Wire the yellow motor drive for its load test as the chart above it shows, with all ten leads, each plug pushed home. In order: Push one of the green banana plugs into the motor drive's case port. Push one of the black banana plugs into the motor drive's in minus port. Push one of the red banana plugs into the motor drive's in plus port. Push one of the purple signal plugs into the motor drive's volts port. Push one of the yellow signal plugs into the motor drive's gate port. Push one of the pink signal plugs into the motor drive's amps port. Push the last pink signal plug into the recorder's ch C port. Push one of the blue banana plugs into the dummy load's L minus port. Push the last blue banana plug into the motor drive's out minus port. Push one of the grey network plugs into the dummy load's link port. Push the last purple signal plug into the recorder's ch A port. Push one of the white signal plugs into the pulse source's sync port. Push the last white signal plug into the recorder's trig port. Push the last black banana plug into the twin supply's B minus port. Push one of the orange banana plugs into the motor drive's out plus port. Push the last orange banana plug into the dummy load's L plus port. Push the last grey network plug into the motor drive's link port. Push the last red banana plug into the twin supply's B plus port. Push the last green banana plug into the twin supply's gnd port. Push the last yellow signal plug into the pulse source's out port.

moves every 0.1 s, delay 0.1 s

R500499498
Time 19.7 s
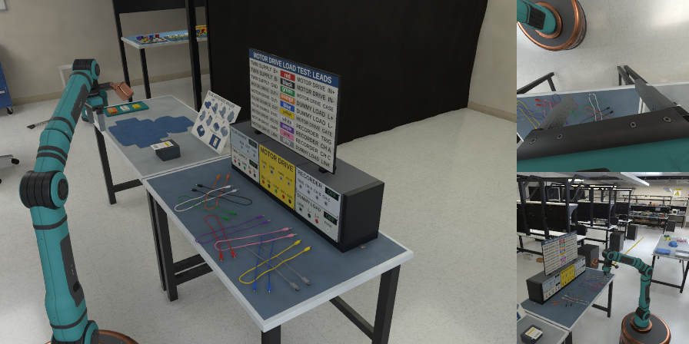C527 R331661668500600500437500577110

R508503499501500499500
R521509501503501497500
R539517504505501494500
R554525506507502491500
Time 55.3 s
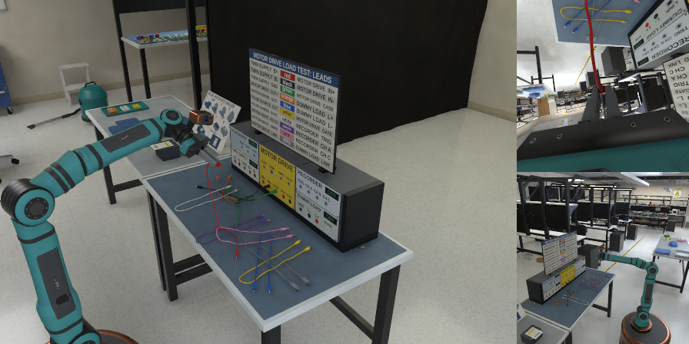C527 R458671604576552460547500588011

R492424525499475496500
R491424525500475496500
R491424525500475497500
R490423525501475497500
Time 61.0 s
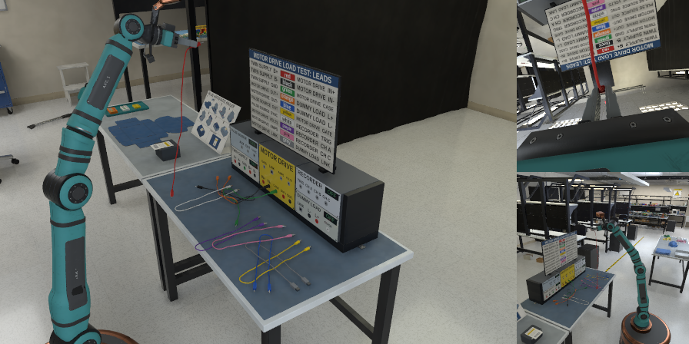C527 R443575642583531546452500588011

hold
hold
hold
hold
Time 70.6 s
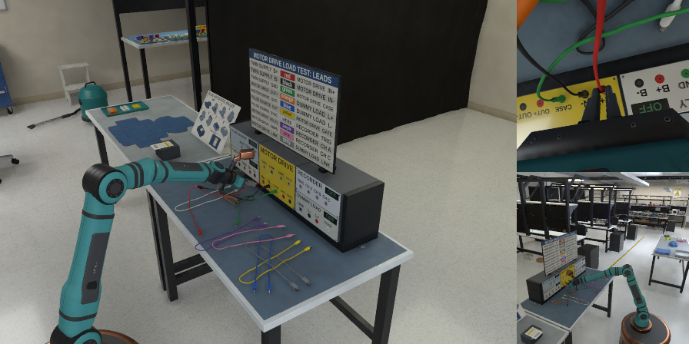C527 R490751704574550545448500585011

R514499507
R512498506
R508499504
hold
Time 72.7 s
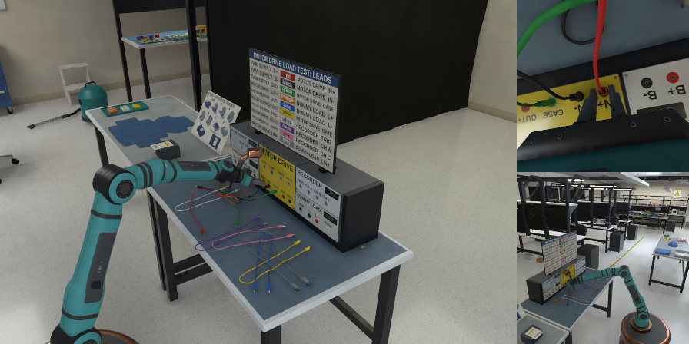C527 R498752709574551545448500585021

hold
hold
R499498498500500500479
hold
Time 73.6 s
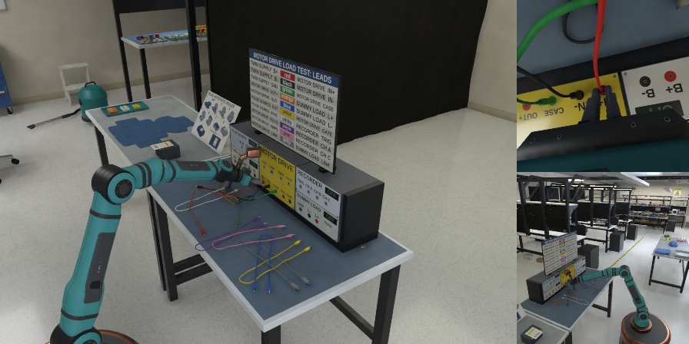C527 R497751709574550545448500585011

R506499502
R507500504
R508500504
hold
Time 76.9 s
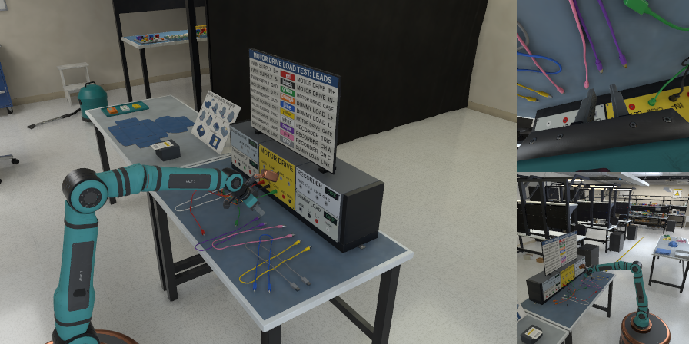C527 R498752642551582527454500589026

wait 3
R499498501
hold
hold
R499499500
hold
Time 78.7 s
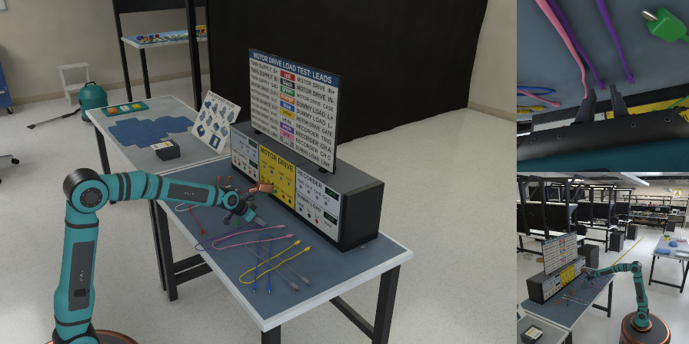C527 R499765643562572533453500588026

R499500500500500499474
hold
hold
hold
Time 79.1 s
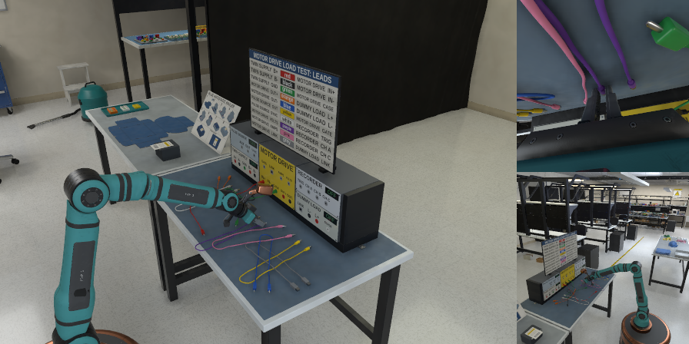C527 R499767643562571533453500588011

hold
hold
hold
R500485500
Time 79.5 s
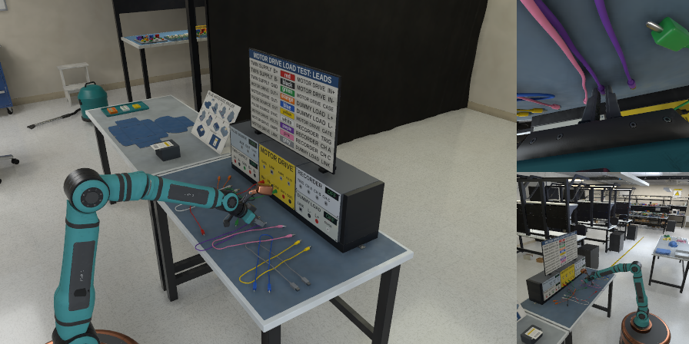C527 R499767643562571533453500588011

R502469501
R506450506500499500500
R512437511500498500500
R518431518500497500500
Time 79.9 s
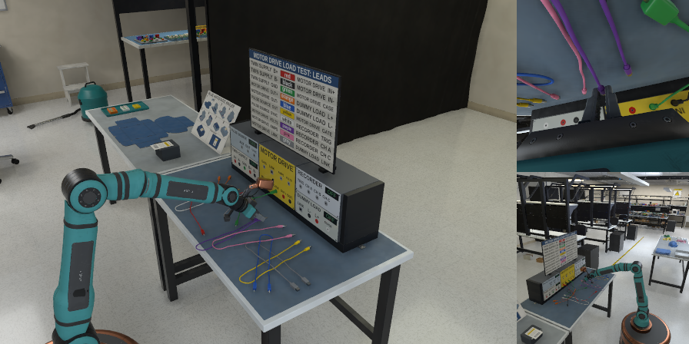C527 R500759644562571533453500588011

R523429522501497499500
R526429525501496499500
R528433527501496499500
R533452528
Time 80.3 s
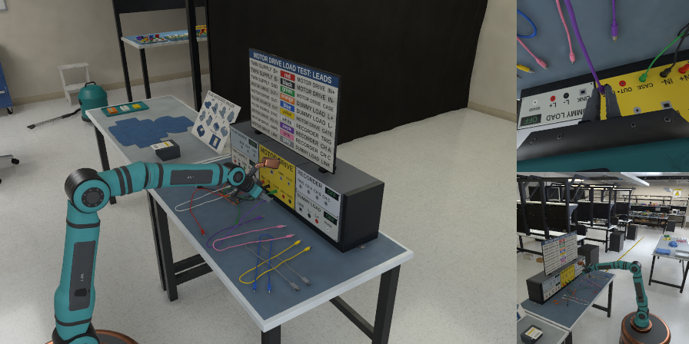C527 R507738651561571536450500586011

R537474528501498499500
R537493526
R534502522
R526502516
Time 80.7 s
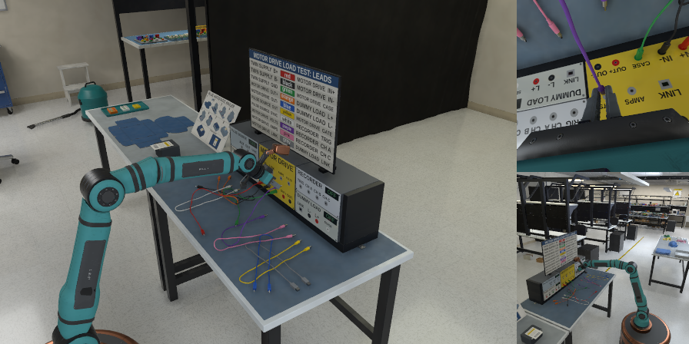C527 R516729658560571537448500585011

R519500512
R514499508
R511498507
R507499505
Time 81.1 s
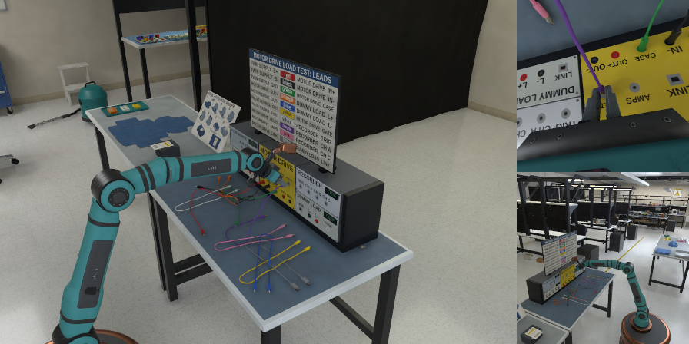C527 R524730663560570538447500585011

R505499503
hold
hold
R506499503
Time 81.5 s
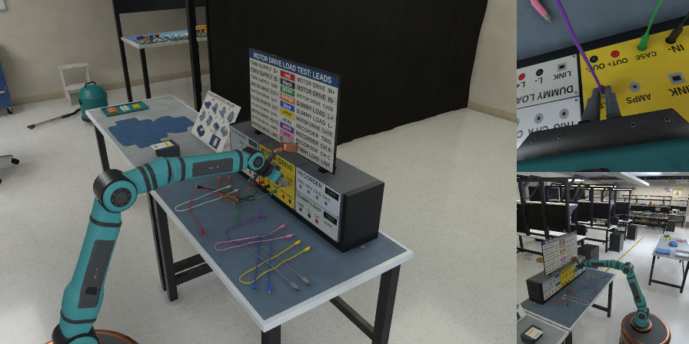C527 R524730664560571537448500585011

R509499505
hold
hold
hold
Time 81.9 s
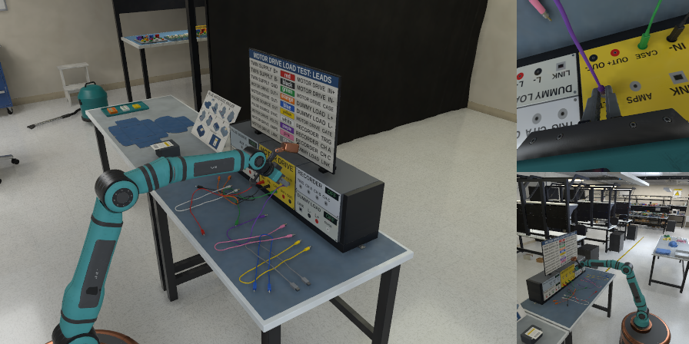C527 R525730664560571537448500585011

hold
R503499502
R501498500501500498515
hold
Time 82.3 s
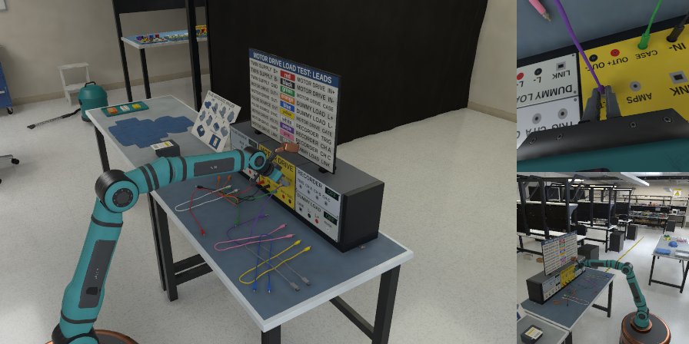C527 R525730664560571537448500585011

hold
hold
R496495498
R490489494
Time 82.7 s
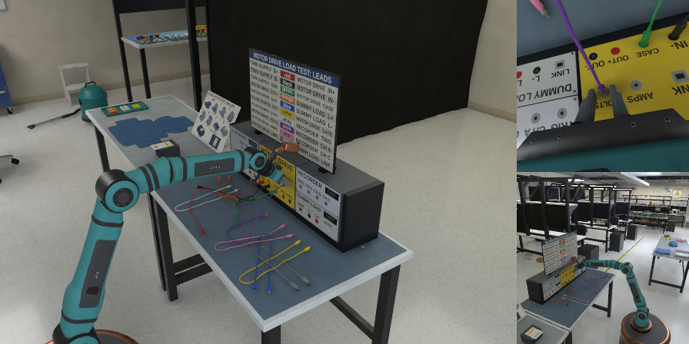C527 R526730665561570537448500585026

R482480488
R475473476500499500500
R475473464499498501500
R488486450498496503500
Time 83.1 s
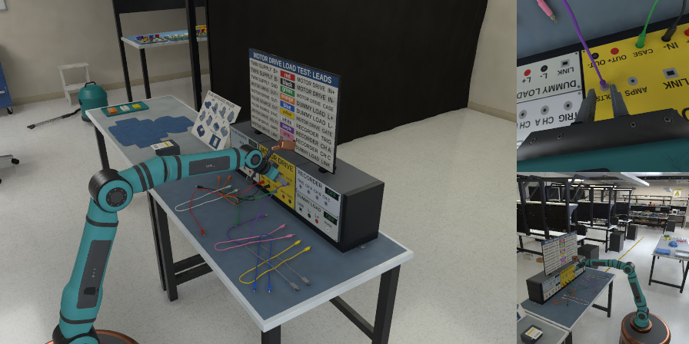C527 R521725661561570538447500585026

R503502440497495505500
R515514433496493506500
R521518430496493506500
R522518428496493506500
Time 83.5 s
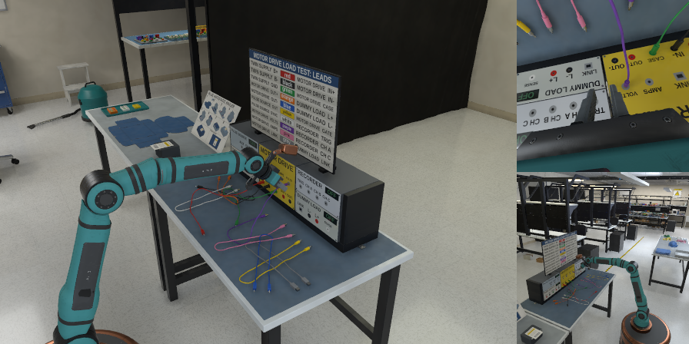C527 R521724646556573538444500583026

R522519429496493506500
R522525431495493506500
R520534437495493506500
R516544448496494505500
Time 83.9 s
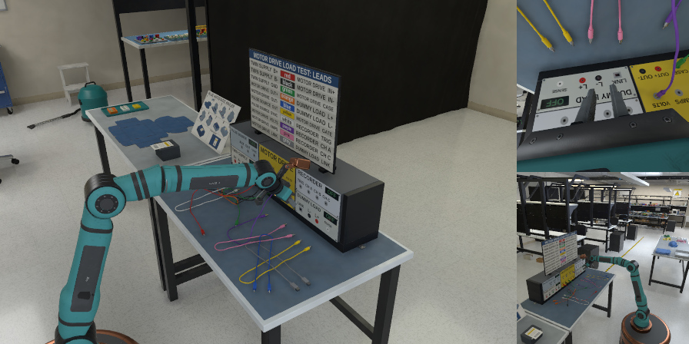C527 R529732622547579539437500577026

R512551462
R506549476498498502500
R502540487
R500526494
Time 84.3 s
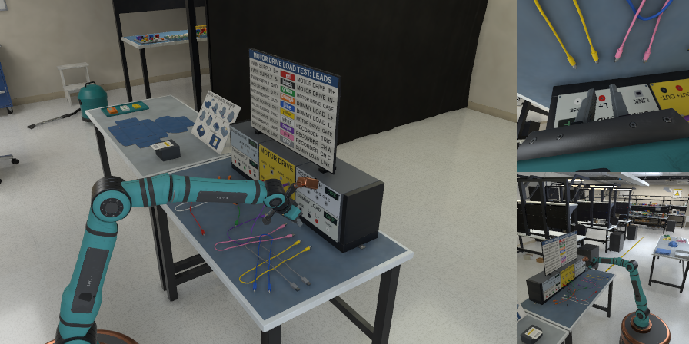C527 R534747610543582539433500574026

hold
hold
hold
hold
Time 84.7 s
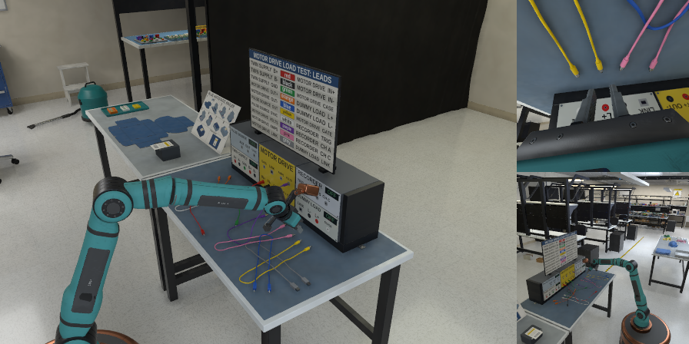C527 R534752609543582538433500574026

hold
R499507501503500497500
R500516502506500494500
R501528503509500490500
R501535503510500489500
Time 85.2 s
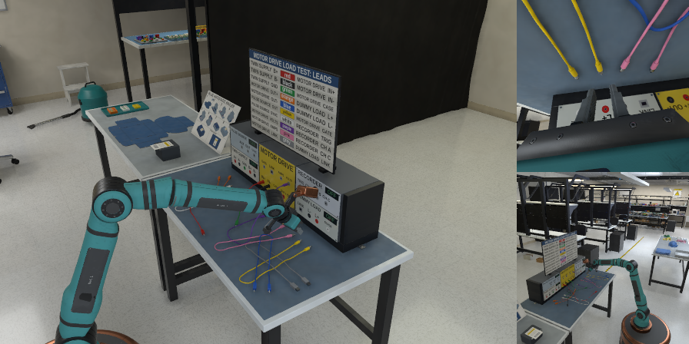C527 R534755609545579541433499574026

R501535501508500491500
R500531500505500494500
R499520499
hold
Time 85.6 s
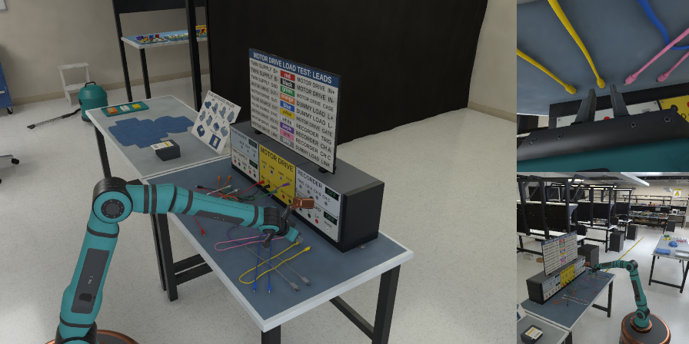C527 R535764610551572547433499574026

hold
R499500500500500499474
hold
hold
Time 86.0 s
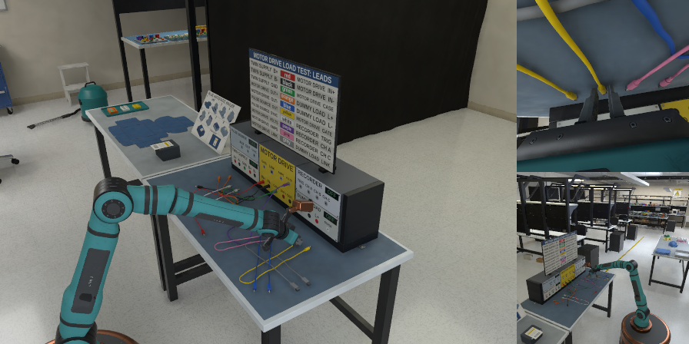C527 R535767610552571548433500574011

hold
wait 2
R499484500
R498468500
R495447497500501499500
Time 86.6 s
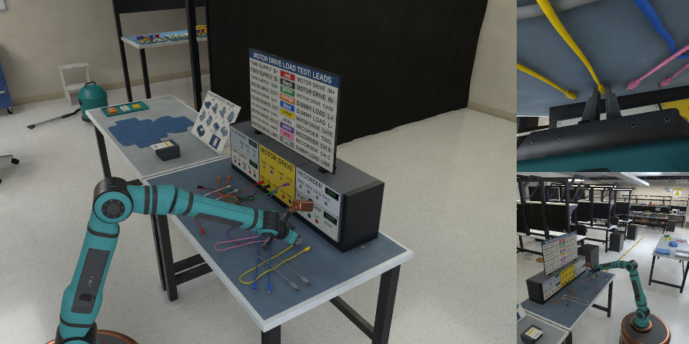C527 R535766610553570548433500574011

R492433495501501499500
R488424491502502497500
R486420489503503496500
R483420488504503496500
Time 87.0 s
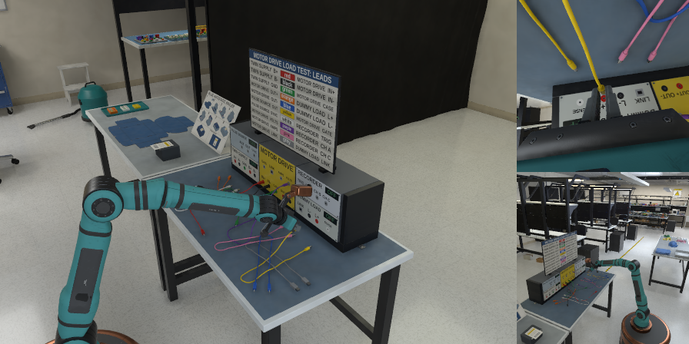C527 R533747608554569548434500575011

R482420487504503495500
R482420487504503495500
R482420486503503495500
R482420486504503495500
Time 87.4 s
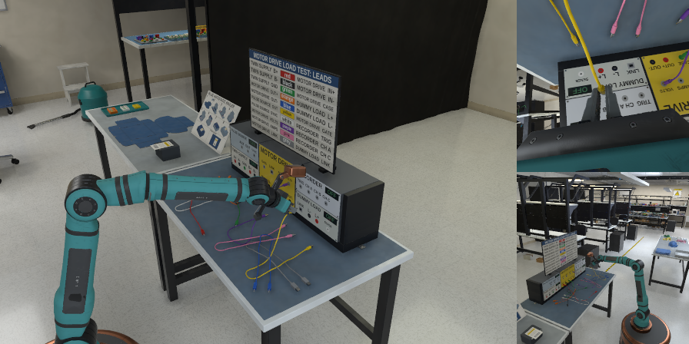C527 R528723604559564549436500577011

R482420486504503495500
R482420486504503495500
R482419486504503494500
R482419487504503494500
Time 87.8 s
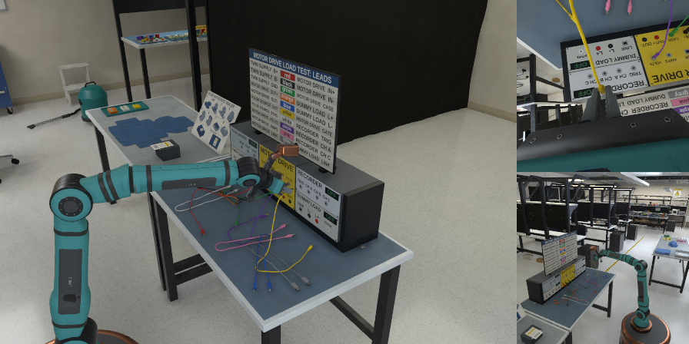C527 R523699600563560549439500579011

R482419487504503494500
R483419487504502494500
R483419487504502493500
R483419487505502493500
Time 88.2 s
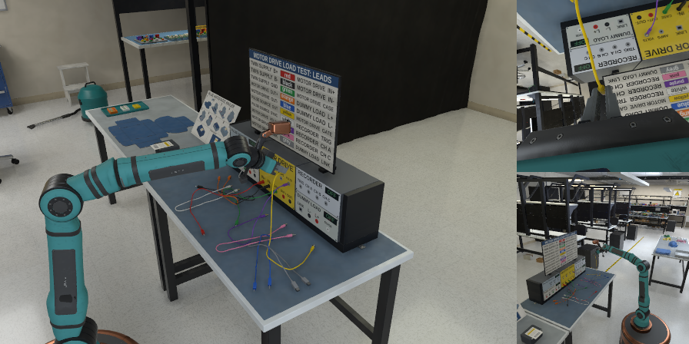C527 R518675596568554550441500581011

R483419487505502493500
R483419487505502493500
R482418487504502493500
R482418487504502493500
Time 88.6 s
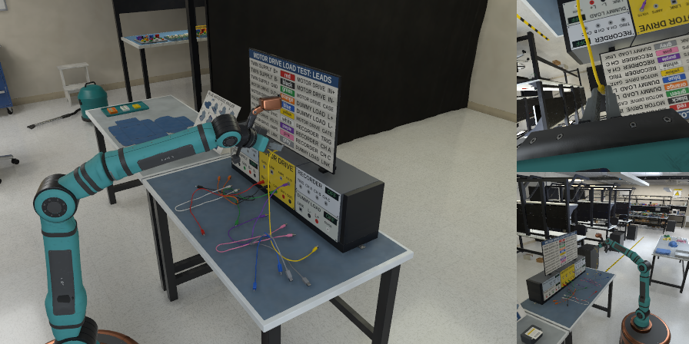C527 R514651592573546551443500582011

R482418487505502493500
R483419487505502492500
R483419486505502492500
R482419486505502492500
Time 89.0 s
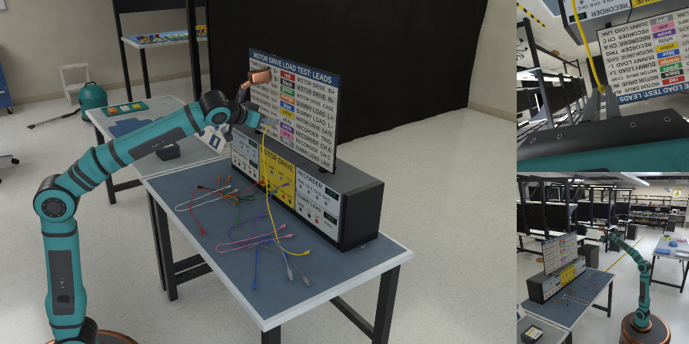C527 R509630588576540551444500583011

R482419486505502493500
R482419487504501493500
R483420487504501493500
R483422488504501492500
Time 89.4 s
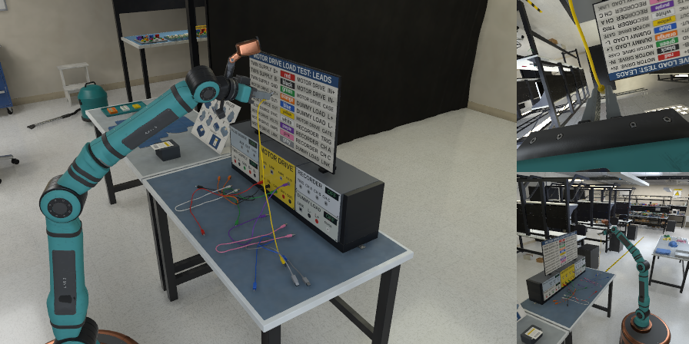C527 R504603583580531552446500584011

R484426488504502493500
R486438490504502494500
R489452492503501495500
R492469495
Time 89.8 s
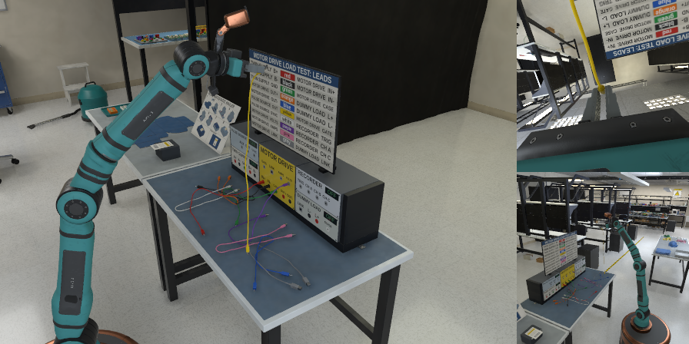C527 R500583580582524551447500585011

hold
hold
hold
hold
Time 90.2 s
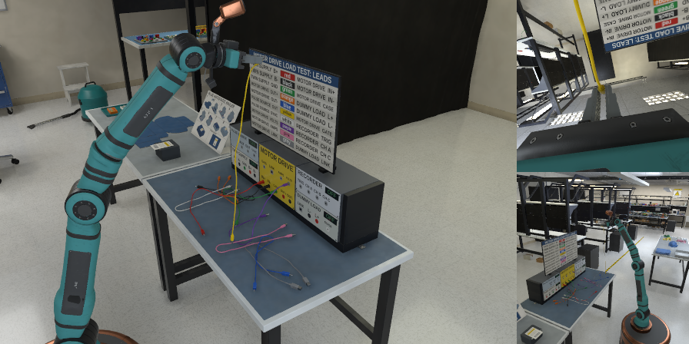C527 R499576579583521552447500585011

hold
hold
hold
R497498501
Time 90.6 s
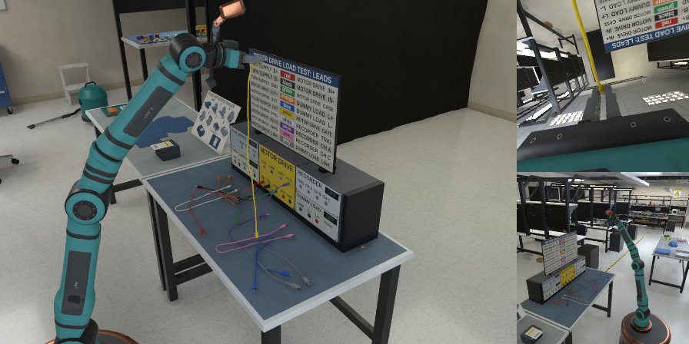C527 R499576579583521552447500585011

hold
hold
hold
hold
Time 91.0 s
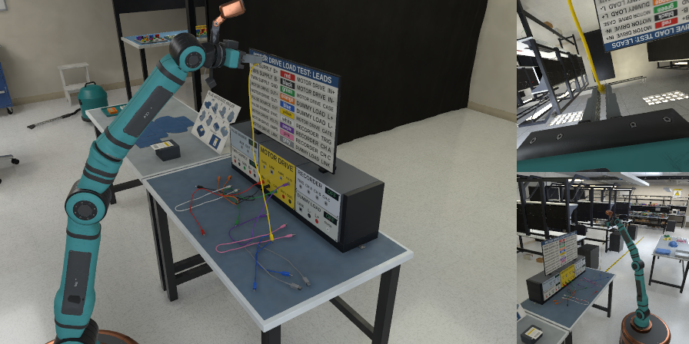C527 R499576579583521552447500585011

hold
hold
hold
R490507509499500502500
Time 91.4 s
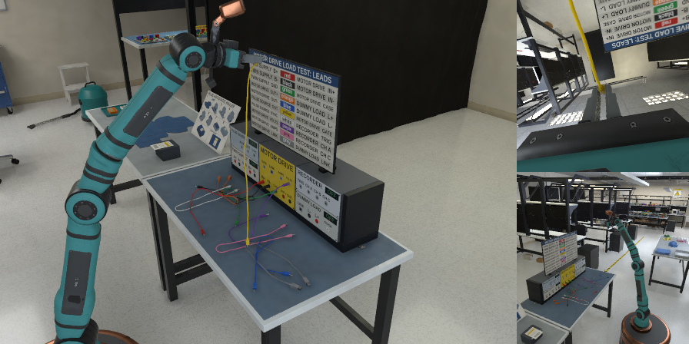C527 R499576579583521552447500585011

R481516518498501504500
R468526530496501507500
R459533538494500509500
R454539543493500510500
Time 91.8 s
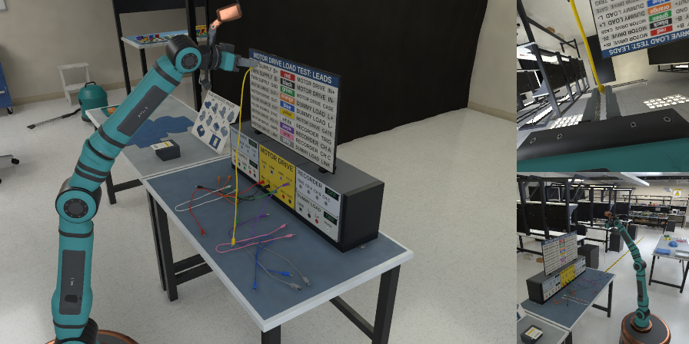C527 R493581584582526551448499585011

R453543546493500511500
R452544547493500511500
R452544547494500511500
R454545547494500511500
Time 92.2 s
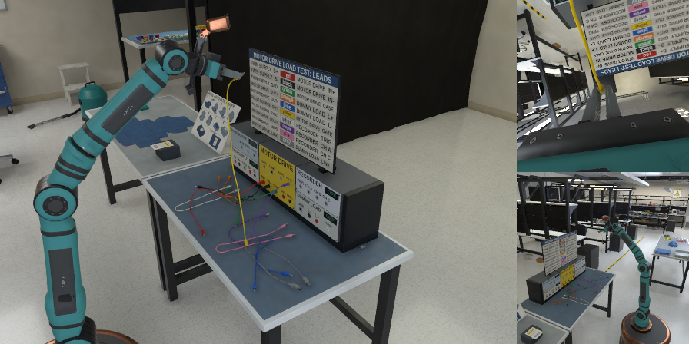C527 R480594598579538548448500585011

R456546548494499510500
R458547548494499510500
R461548549495499509500
R463549549495500508500
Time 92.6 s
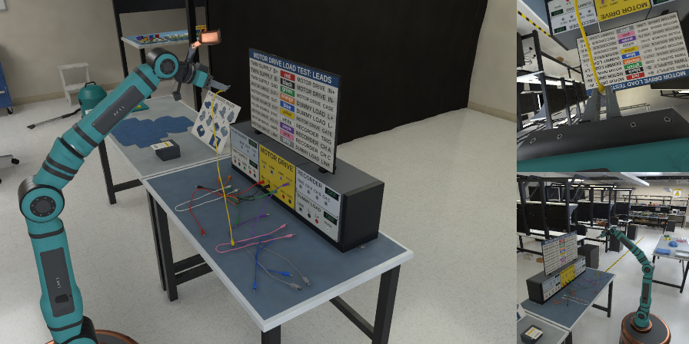C527 R467608613575549545448500585011

R464550549496500508500
R464550549496500507500
R465551549496499507500
R466551549496499507500
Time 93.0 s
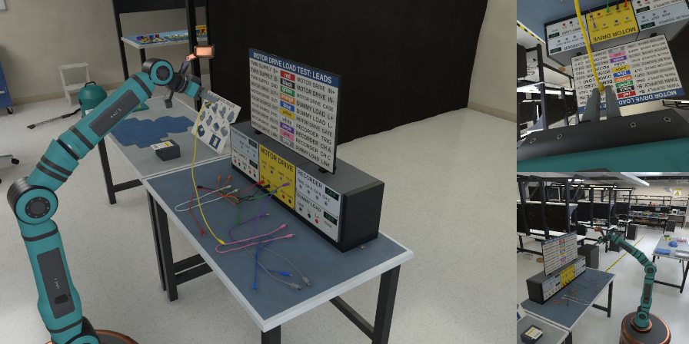C527 R456624628571556543448500586011

R466551548496499507500
R466551548496500507500
R467551548496500507500
R471553548496500507500
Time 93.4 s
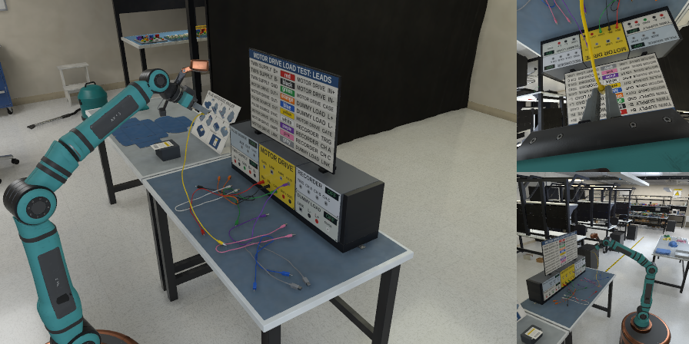C527 R446640643567563540448500585011

R476556547497500506500
R483559545498499505500
R489562543498499504500
R496564540
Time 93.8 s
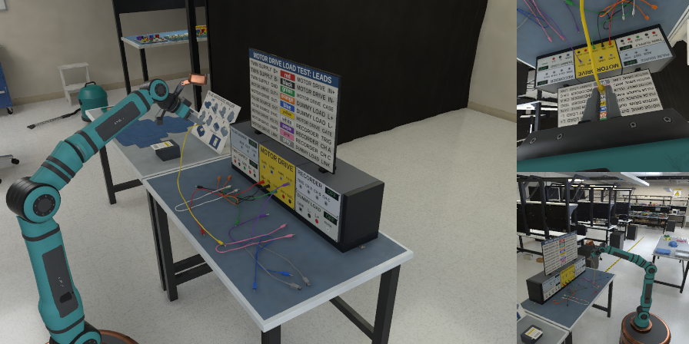C527 R439657657563568538448500585011

R502566538
R508566536
R513565535
R520563535
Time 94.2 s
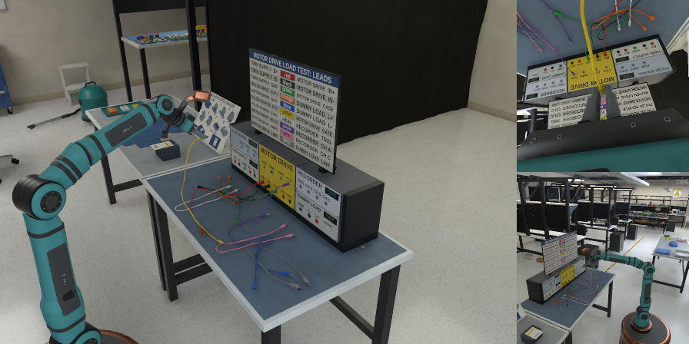C527 R439674668561569538448500585011

R527561534
R535557532
R542554531
R548549529
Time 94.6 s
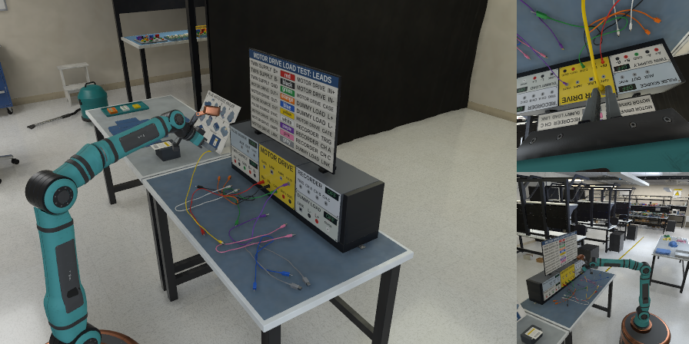C527 R448696680561570538447500585011

R553545528
R556543527
R558542526
R559541525
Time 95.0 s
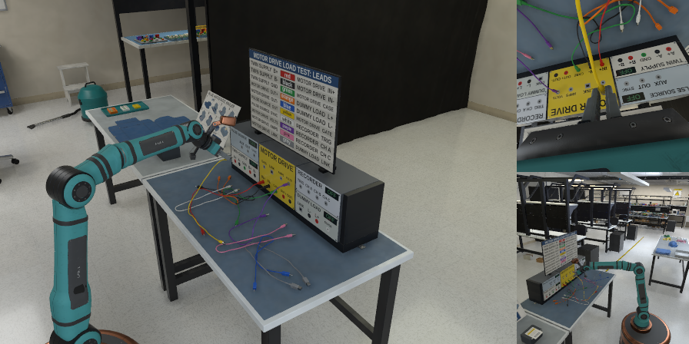C527 R462709688561570538447500585011

R558540525
R555537524
R549533523
R542527521
